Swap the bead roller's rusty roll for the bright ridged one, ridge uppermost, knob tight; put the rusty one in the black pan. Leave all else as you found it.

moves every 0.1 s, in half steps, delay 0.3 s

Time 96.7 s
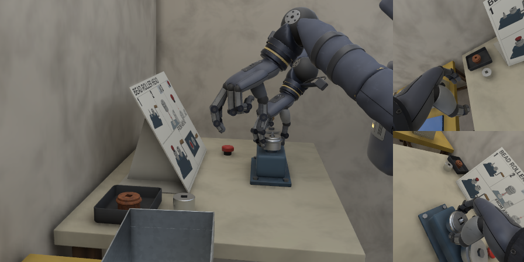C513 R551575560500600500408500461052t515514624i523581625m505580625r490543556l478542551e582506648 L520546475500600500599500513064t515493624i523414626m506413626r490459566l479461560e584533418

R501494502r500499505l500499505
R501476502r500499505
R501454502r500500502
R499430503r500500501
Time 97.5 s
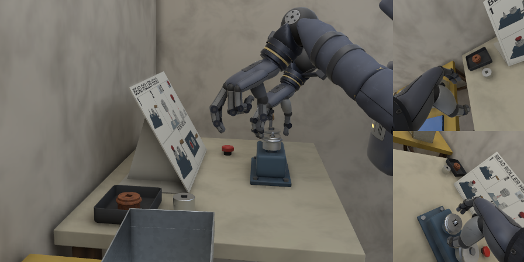C513 R551564560500600500408500460069t515505624i523589626m506589625r490540566l478539559e587501650 L520546475500600500599500513064t515493624i523414626m506413626r490459566l479461560e584533418

R455504589500446500500e542568568
R453512590500444500500e533570555
R455512589501442502500e521566539
R455510589501442502500e509552523
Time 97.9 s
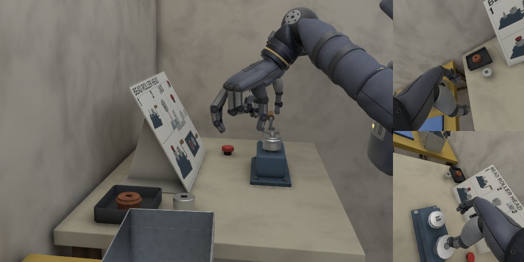C513 R544556576500600500426500432069t515505624i523589626m507589625r490540566l478539559e597512665 L520546476500600500599500512064t515493624i523414626m506413626r490459566l479461560e584533418

R453512590501442502500e496542509
R453512590501442502500e486532499
R456516586500444500500e476526491
R459526580500446500500e468524484
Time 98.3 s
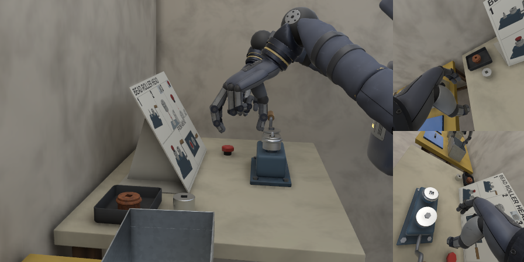C513 R535558593500600500456500410069t515505624i523589626m507589625r490540566l478539559e599524671 L520546475500600500599500513064t515493624i523414626m506413626r490459566l479461560e584533418

R465544570501452502500e467524483
R479570543503472501500e484528493
R491584517503490501500e493530500
R498574504
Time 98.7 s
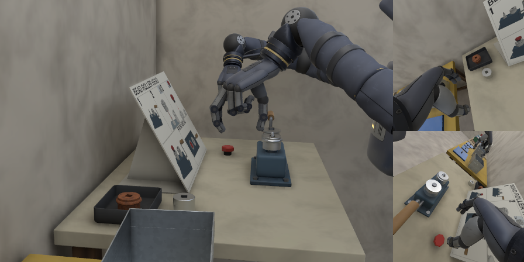C513 R527563612500600499494499400069t515505624i523589626m507589625r490540566l478539559e594529668 L520545475500600500599500513064t515493624i523414626m506413626r490459566l479461560e584533418

R500554500
R500528500
hold
hold
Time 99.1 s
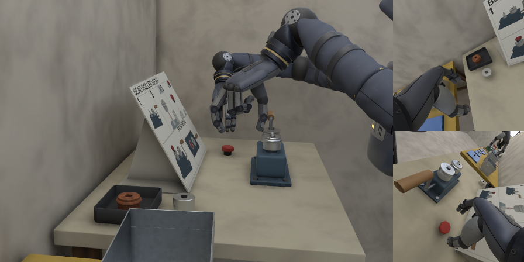C513 R525580616500600500503500400069t515505624i523589626m507589625r490540566l478539559e593535669 L520546475500600500599500513064t515493624i523414626m506413626r490459566l479461560e584534418

hold
hold
R501520502t500506500i501496500m500495500
R503540501t500511500i501489500m500489500
R503548501500498500500t500505500i500499500m500498500
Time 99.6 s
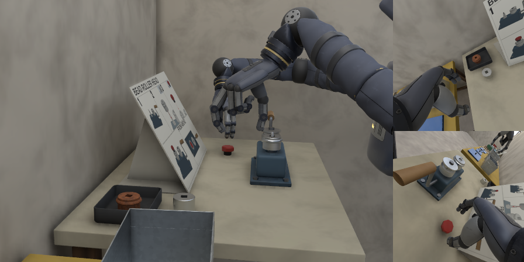C513 R525581616500600500503500400069t515505624i523589626m507589625r490540566l478539559e593536669 L520546475500600500599500513064t515493624i523414626m506413626r490459566l479461560e584534418

R500544500t501517499i499493500m500492499r500500498l501501499
R500540500t500503500i500496500m500496500r500500501l501500500
R500532500t500513498i500491499m500491498r500500499l501500499e503506501
R500518500t499496500i500498499m500499500r500500501l500500501
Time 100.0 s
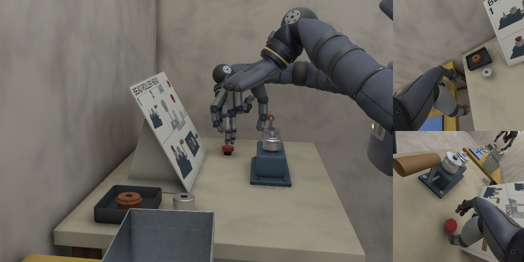C513 R525589616500600500504500400056t515512624i524583626m507583626r490540566l478539559e593540669 L520546475500600500599500513064t515493624i523414626m506413626r490459566l479461560e584534418

R500506500
Ri500502500
Rt500497501
Rt500503500i500496500m500496500
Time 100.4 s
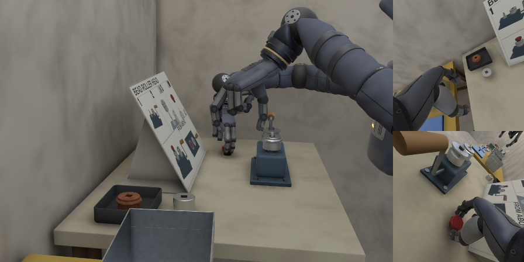C513 R525594616500600500504500400041t515520623i523577625m506577625r490540565l479539559e593541669 L520546475500600500599500512064t515493624i523414626m506413626r490459566l479461560e584533418

Rt500505500
Rt500505500i500496500m500495500
Rt500504500i500496500m500495500
Rt500504500m500495500
